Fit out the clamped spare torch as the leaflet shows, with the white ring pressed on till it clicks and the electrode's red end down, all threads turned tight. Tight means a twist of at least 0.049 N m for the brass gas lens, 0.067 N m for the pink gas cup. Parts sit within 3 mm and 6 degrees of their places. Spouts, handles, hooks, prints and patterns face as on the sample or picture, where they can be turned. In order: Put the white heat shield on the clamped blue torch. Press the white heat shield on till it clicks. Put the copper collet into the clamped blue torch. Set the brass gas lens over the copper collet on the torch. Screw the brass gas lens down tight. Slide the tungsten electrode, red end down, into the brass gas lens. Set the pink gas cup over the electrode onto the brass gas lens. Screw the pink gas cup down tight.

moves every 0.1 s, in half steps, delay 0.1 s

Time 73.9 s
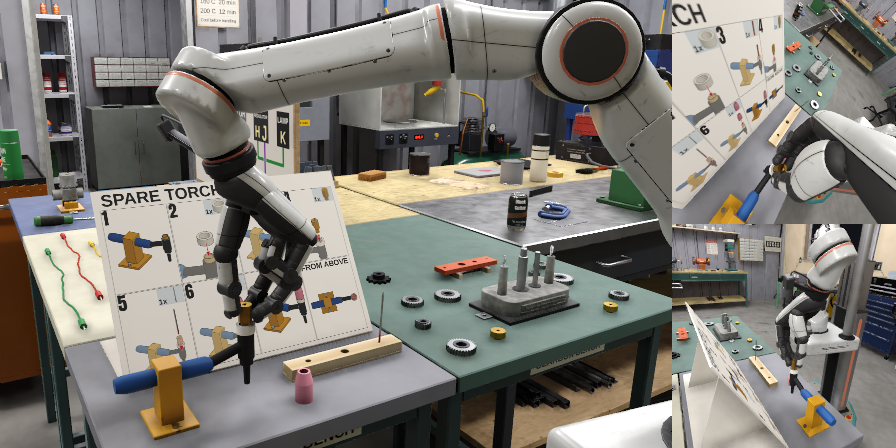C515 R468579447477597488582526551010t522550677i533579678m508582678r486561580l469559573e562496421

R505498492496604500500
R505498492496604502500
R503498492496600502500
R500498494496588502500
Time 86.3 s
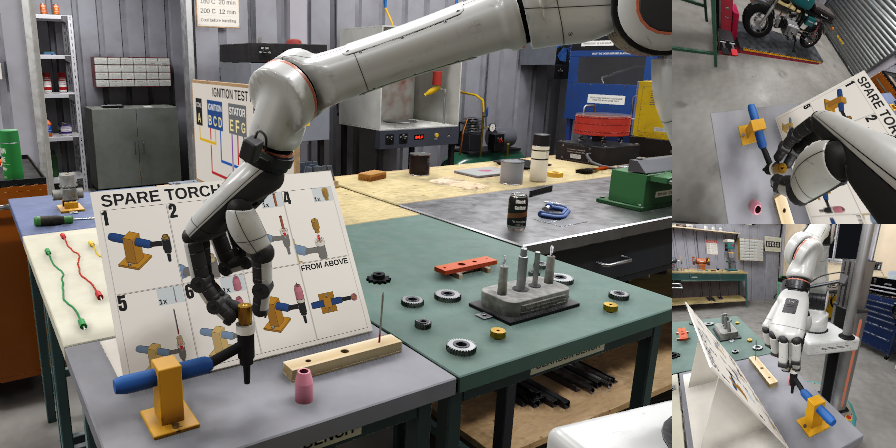C515 R467580447526596494407527524021t521546677i534587678m509588678r486557594l470556584e582484423

R502498496498432502500
R502498496498428502500
R502498498498428502500
R504500498498426500500
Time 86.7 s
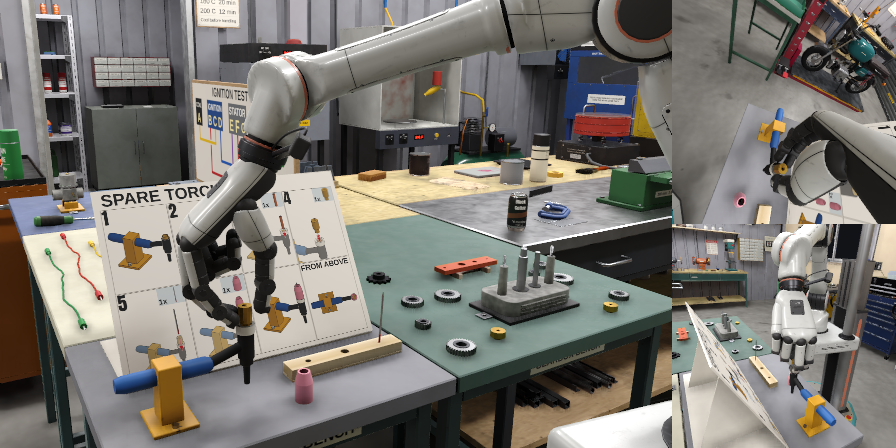C515 R467579447525597508408526472021t521546677i534587678m509588678r486557594l470556584e579486426

R504500496498422500500
R504500496498418500500
R506498496500416498500
R506500496500416498500
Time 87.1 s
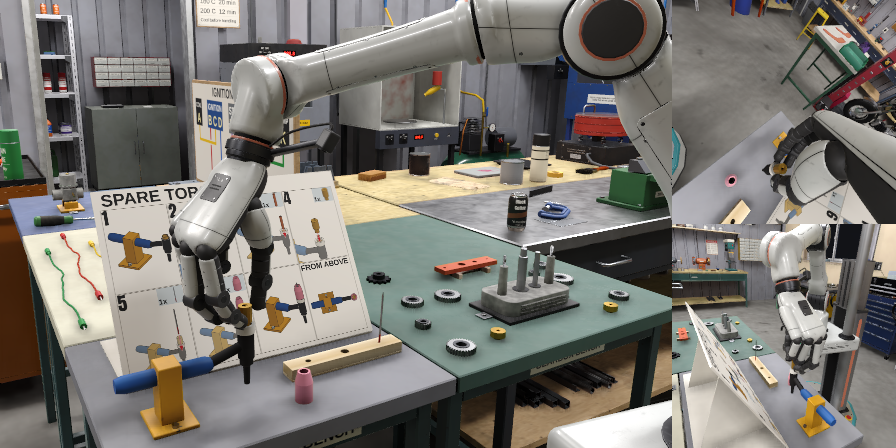C515 R467579447515597521440526424021t521546677i534587678m509588678r486557594l470556584e572491430

R506500496498414498500
R508500499498412498500
R508498501500416498500
R506498500500430496500
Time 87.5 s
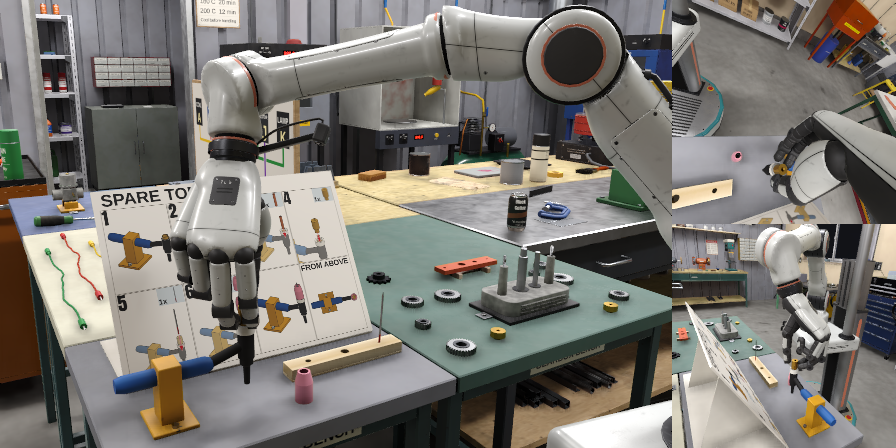C515 R468579447498597526500526403021t521546677i534587678m509588678r486557594l470556584e563497432

R504500500500450496500
R502502500500476496500
hold
hold
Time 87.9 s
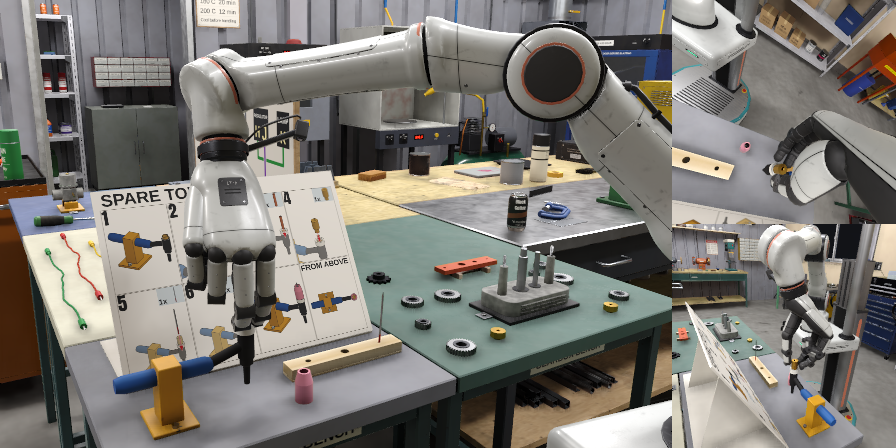C515 R468579447491597524530526408021t521546677i534587678m509588678r486557594l470556584e558502432

hold
R502498498500504500500t500505500i500496500m500496500
R502498498500506500500
R504496500500506500500t500505500i500496500m500496500
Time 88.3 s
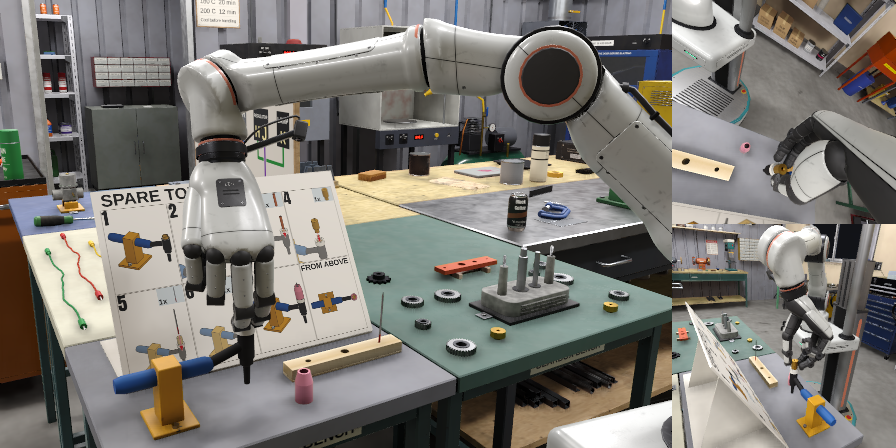C515 R468580447493597525528526408017t521547677i534585678m509586678r486557594l470556584e558502432

R504498500500506502500t500500499i500496500m500496500
R502498498500506502500i500496500m500499500
R502498498500508500500t501499500i500496500m500501500
R500498500500528500500i500495500m500501500
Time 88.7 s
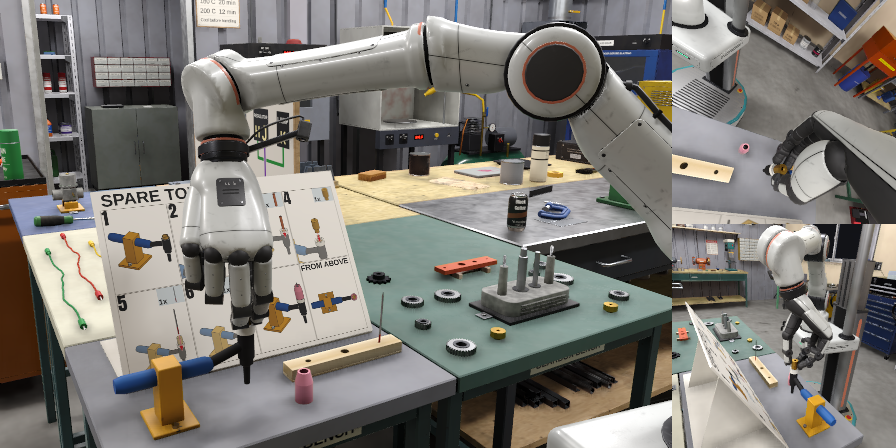C515 R468580447493597525524526406013t521547676i534581678m509583678r486557594l470556584e559502432

R498498500500550500500t501502500i499499500m500498500
R498498500500570502500t501508498i499497499m500495499r500500498l500500498
R496498500500584502500t501513496i498495497m500492497r500500496l500500496
R498496502500590504500t501517495i498492497m500491496r500500496l501501496
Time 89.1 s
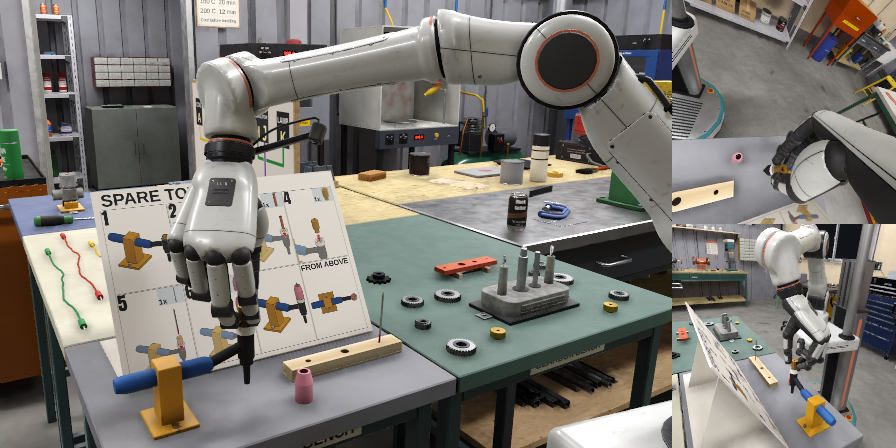C515 R468580447506596526483526405011t522549676i534579678m509583678r486557592l470556583e562499432

R498496504500588504500r500500496l501501496
R498496504500586504500t501515496r500500496l501501497
R500496504500582504500m499491496r500501496l500501497
R500496504502578504500r500501496l500501497
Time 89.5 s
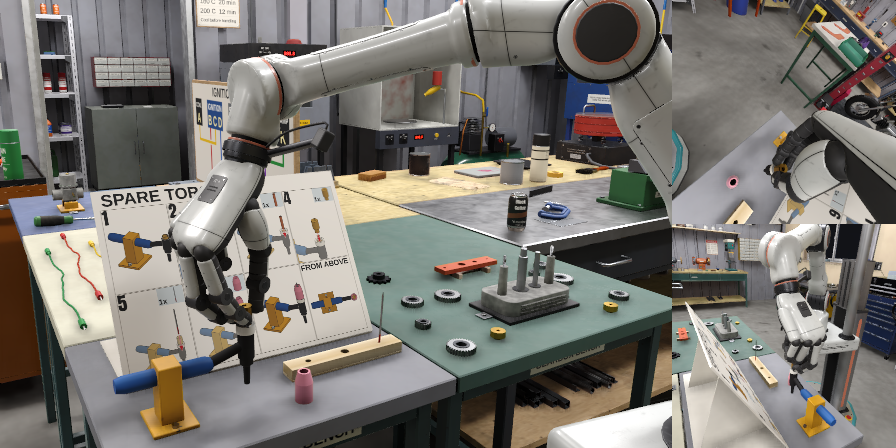C515 R467580447521596516428526436009t522550676i534579678m509582678r486557587l470557578e571491430

R500496504502576504500
R502496506502574504500t500514495r500501496l500501497
R502496506502572502500
R502496504502568500500r499501497l500501497
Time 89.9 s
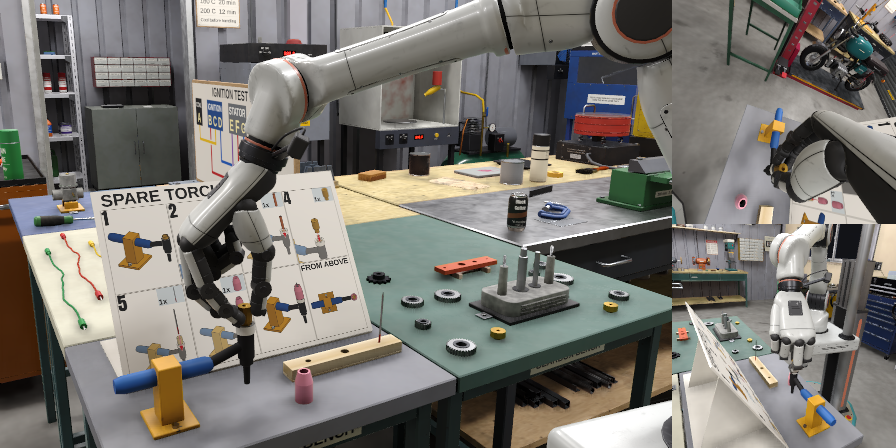C515 R467580447526597502404526487009t522551676i534579678m509583678r486558582l469558574e578486426

R502496504502568500500
R504496504502570500500r499502498
R504496504502568500500
R506496504502570500500
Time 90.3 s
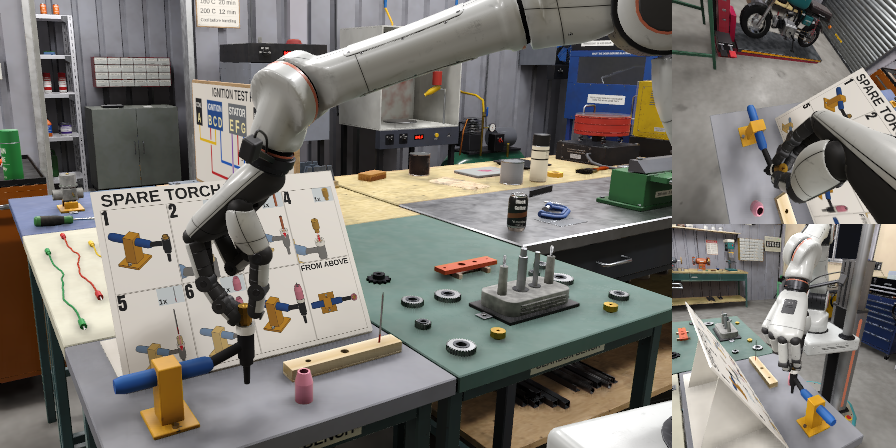C515 R467580447524596489411526537009t522551676i534579678m509583678r485560580l469559572e582484423

R506496504502572500500
R506496504502580498500
R508496505500586498500
R510496505500594498500t499513496r500501499
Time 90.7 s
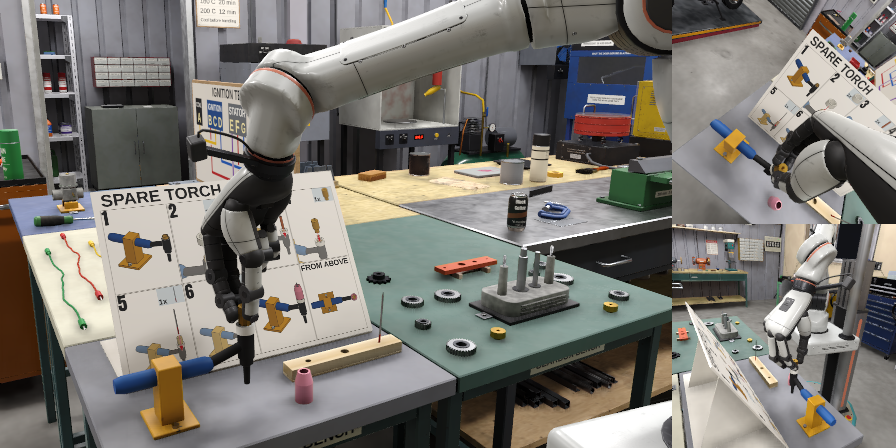C515 R467580447513597478447526581009t522551676i534579678m509583678r485560580l469559572e581484421

R510496503500600498500
R510496501500602496500
R510496501498604496500
R510496499498604498500
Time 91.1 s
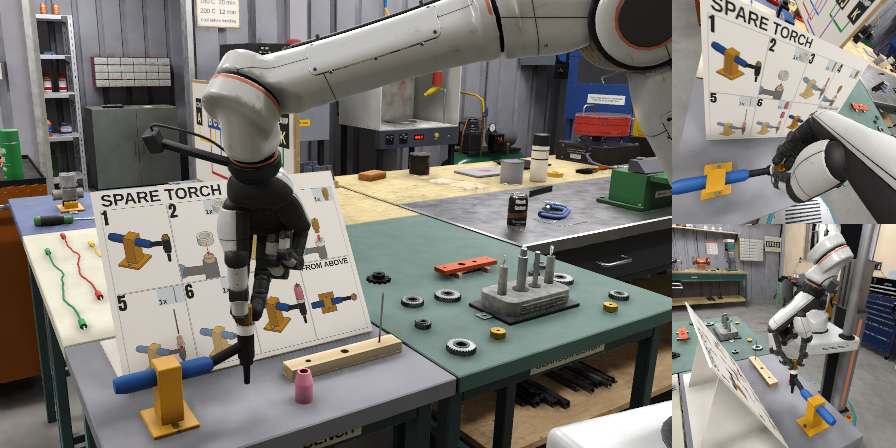C515 R467580447494597475519526595009t522550676i534579678m509582678r486561579l469559572e574488419

R510496497498602498500
R510496497496604498500
R508496495496606498500
R509496493496604500500
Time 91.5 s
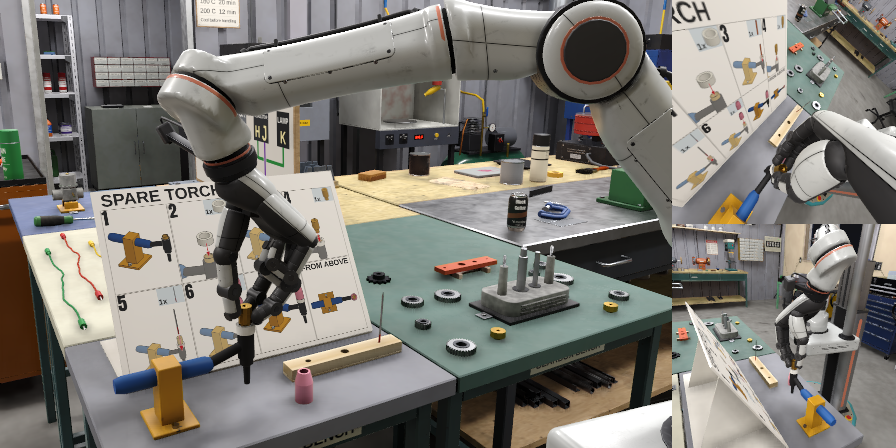C515 R468580447477596487581526552009t522550676i534578678m509582678r486561579l469559572e562496421

R507496492496604500500
R505496492496604500500
R503496492496602502500t501515495i499495498
R503496492496590502500
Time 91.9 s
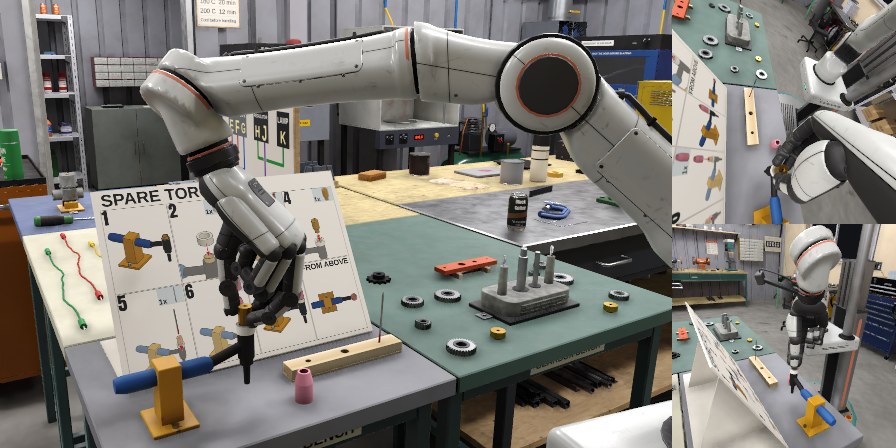C515 R468580447475597508594526479009t518549676i533577677m509583678r486561579l469559572e554504425

R501496492496576502500t505515496i499496499m499490496
R500496494496550504500t508516495i499498499m499489495
R500496496496522504500
Rt510516495
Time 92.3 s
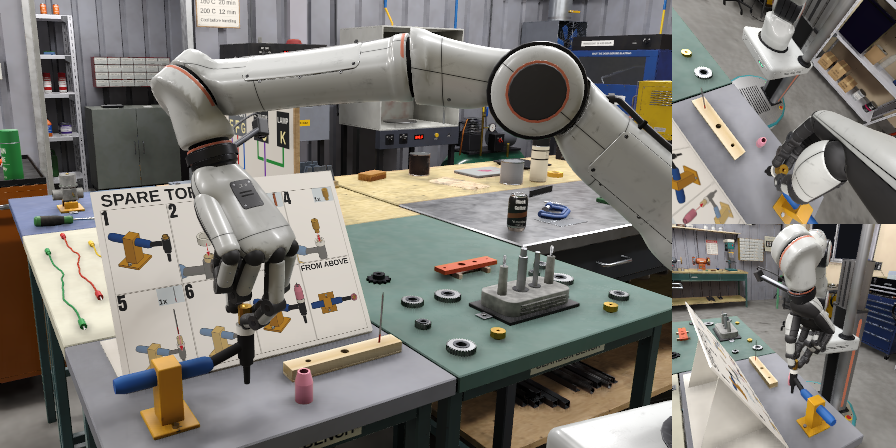C515 R468580447482597518573526437009t515549676i533575677m508583678r486561579l469559572e553506429

hold
R502496496
Rt502508498i500499500m500494498
R502496496498504504500t497500500i500501500m500499500
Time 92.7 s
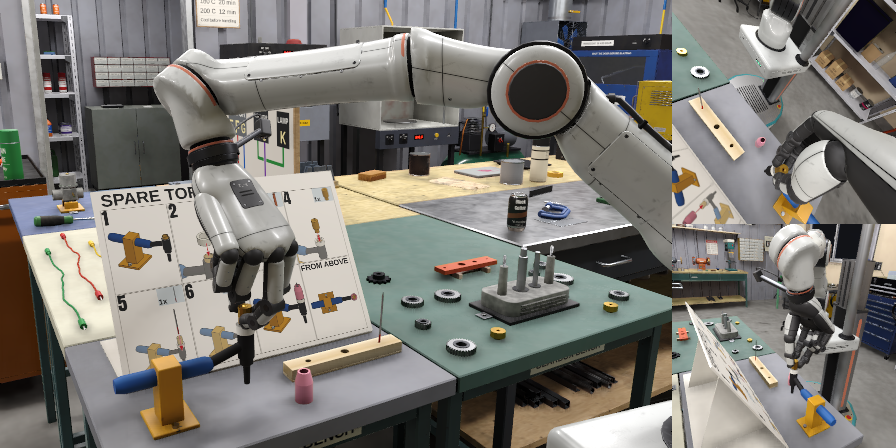C515 R468580447481597517573525436008t519550676i533576677m508583678r486561579l469559572e554506430

R502496496498506504500t497499500m500501500
R500498496t498499500i500502500m500501500
R500494496498502502500t499499499i500502500m500502499
R500484496t499498499i500503500m500503499
